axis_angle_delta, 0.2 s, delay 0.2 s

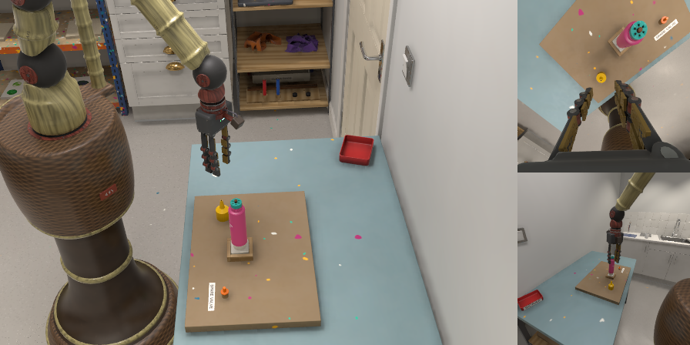R 507 178 255, 0 0 -100, 7 -100 0, 44. Base. Camera 1429 -667 1275, -52 56 -65, 76 65 -4

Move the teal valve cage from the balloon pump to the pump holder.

position: 6.9 -3.6 1.7; rotation: -0.04 0.07 -1.00 5.7
base: 0.0 0.0 0.0
